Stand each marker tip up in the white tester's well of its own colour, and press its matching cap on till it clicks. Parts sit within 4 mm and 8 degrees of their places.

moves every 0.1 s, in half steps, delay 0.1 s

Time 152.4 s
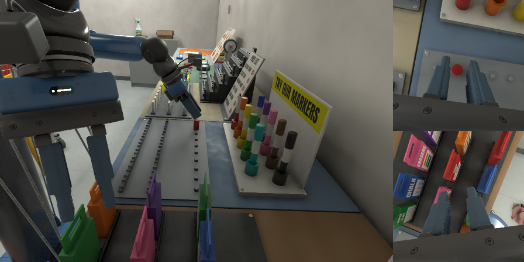C528 R477546286522590462414500449027e391516334 L506573413557582500499500400027e398517439

L500518500500498500500
L502528500
L502538502500500500473
L502532502
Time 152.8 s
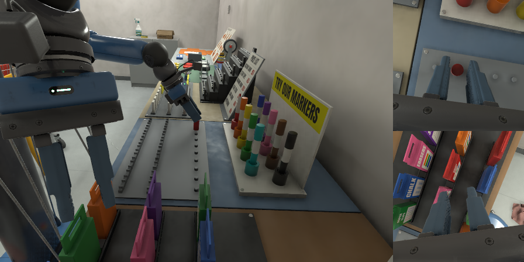C528 R477546286522590462414500449027e391516334 L506577413557582501500500400027e399517439

L500520500498498500500
L500508500
L498504500500500500500
hold
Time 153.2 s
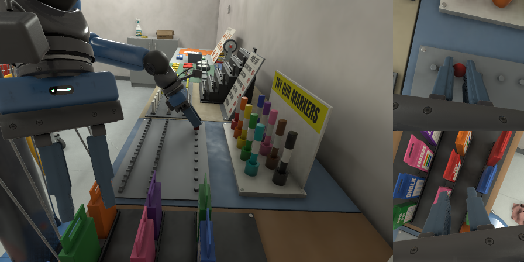C528 R477546286522590462414500449027e391516334 L507582413558582500501499400018e399517439

hold
L500494500
L500478500500498502500
L512450501500494500500
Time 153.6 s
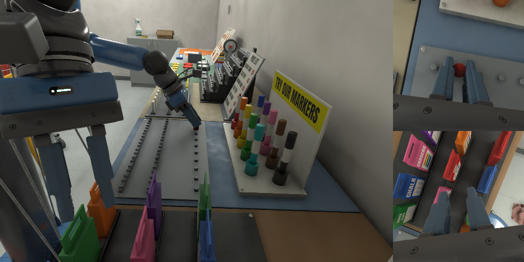C528 R477546286522590462414500449027e391516334 L507581413557582500501500400018e399517439

L522430502500490500500
L538418503500490500500
L554414503500490500500
L564416502500490500500
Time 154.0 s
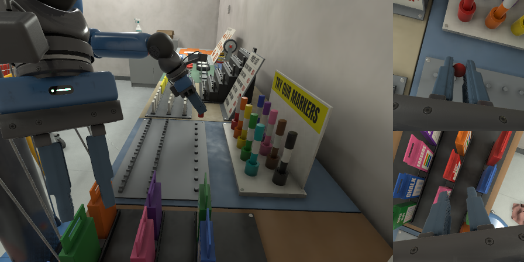C528 R477546286522590462414500449027e391516334 L512567414557582504507500400018e403517437

L569422504502490500500
L573436506502490500500
L573454504500490500500
L556472503
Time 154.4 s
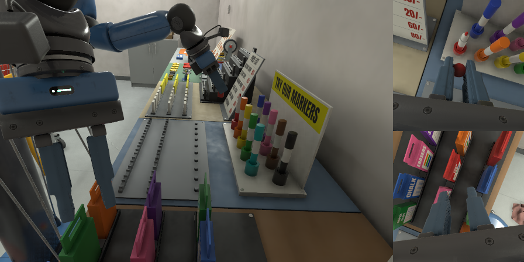C528 R477546286522590462414500449027e391516334 L527551414557582508514500401018e419517432

L536484503500496498500
L518492502
hold
hold
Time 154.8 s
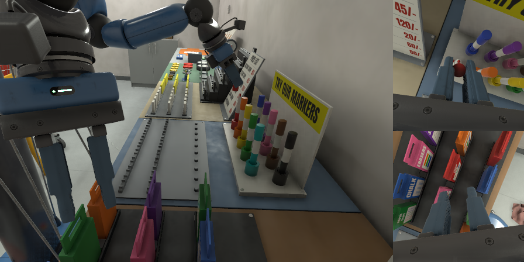C528 R477546286522590462414500449027e391516334 L536546415557582510518500402018e428515430

hold
L512504499
L524508498
L522514500
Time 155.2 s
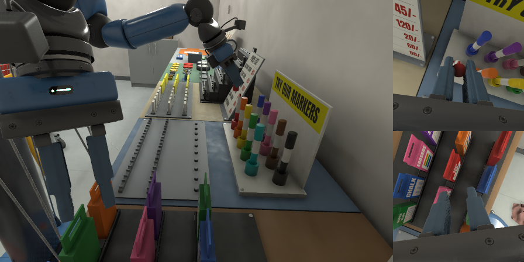C528 R477546286522590462414500449027e391516334 L537547415557581510518500402018e428515430

L514522501
L506530499
L500536500
L496542500500500504500
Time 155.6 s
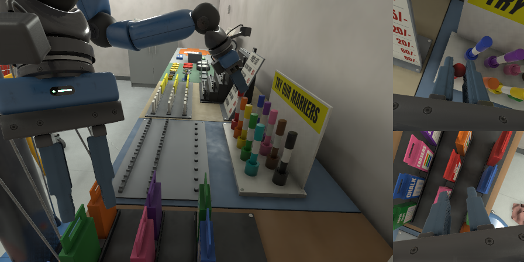C528 R477546286522590462414500449027e391516334 L541552415557582510518500402018e431514429

L496542500501500506500
L496536500499500506500
L494540501
L498540502499500508500
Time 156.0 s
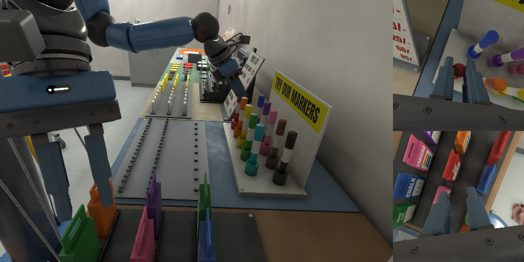C528 R476546286523590462414500449027e391515334 L541556415557582511518500402018e431514429

L498540502
hold
hold
L498522502498500504510
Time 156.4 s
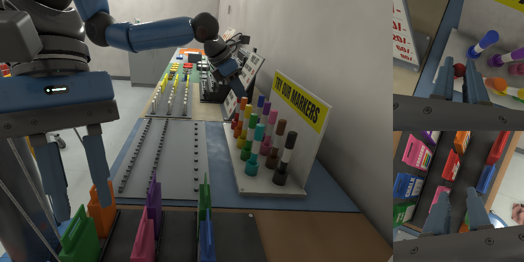C528 R476546286523590462414500449027e391515334 L541556415557582511518500402018e431514429

L498504502500500500509
L500502502
hold
L500500500
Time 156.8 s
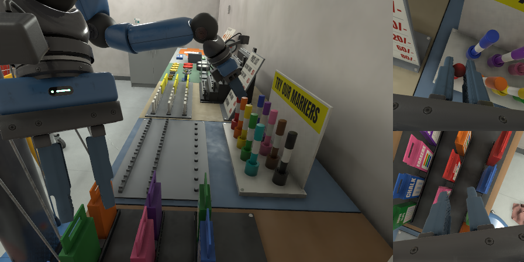C528 R477546286522590462414500449027e391516334 L541556415557581511518500402018e430515430

hold
hold
hold
hold
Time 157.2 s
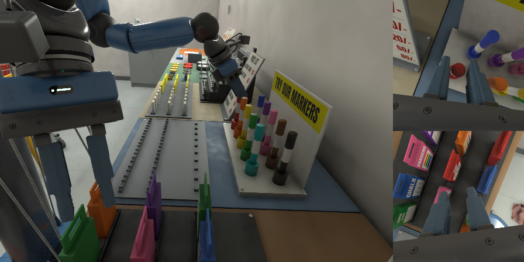C528 R477546286522590462414500449027e391516334 L541556415557582511518500402027e431515430

hold
L492490499500502496500
L482478496499506490500
L465464491500510482500
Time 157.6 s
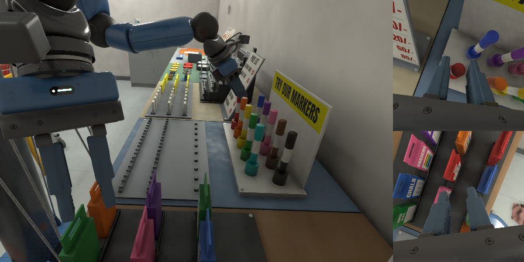C528 R477546286522590462414500449027e391516334 L540555415558581510518500402027e429515430

L446452483502514476533
L429448474501518472500
L419452471501518468500
L415456468501518466500
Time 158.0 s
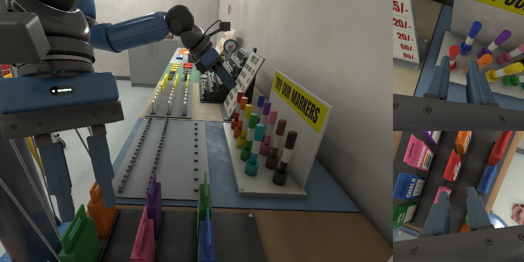C528 R477546286522590462414500449027e391516334 L529546411571570504507498400028e412517434

L415456466501518468500
L417458467499518470500
L425462471499516472500
L446472477500512478500
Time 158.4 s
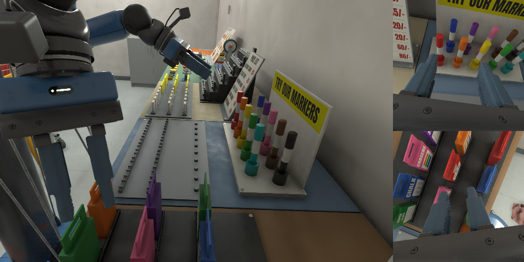C528 R477546286522590462414500449027e391516334 L510536404586551494493499400060e390515446

L467484485501508486500
L485492493
hold
hold
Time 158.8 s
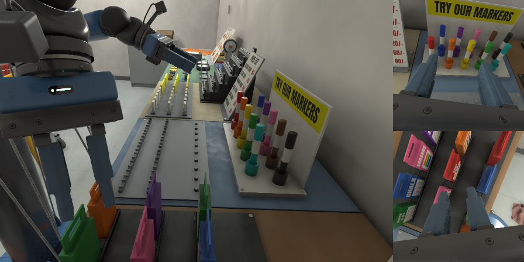C528 R477546286522590462414500449027e391516334 L501531400591541488487500401060e383512453

hold
hold
hold
hold
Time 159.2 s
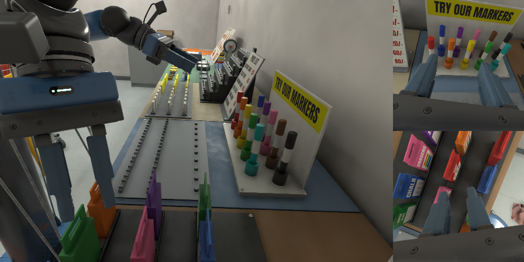C528 R477546286522590462414500449027e391516334 L501531400590541488487500401060e383512453

hold
hold
hold
hold
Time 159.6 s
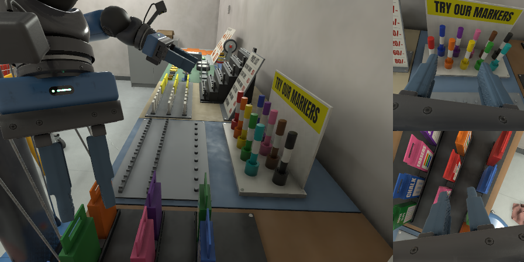C528 R477546286522590462414500449027e391516334 L501531400590541488487500401060e383512453

hold
hold
hold
hold
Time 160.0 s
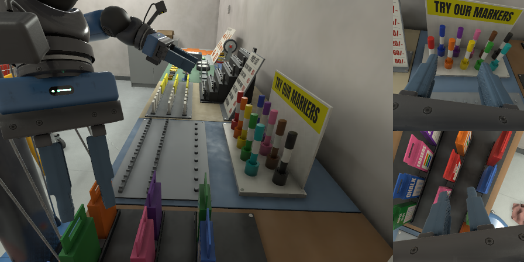C528 R477546286522590462414500449027e391516334 L501531400590541488487500401060e383512453

done
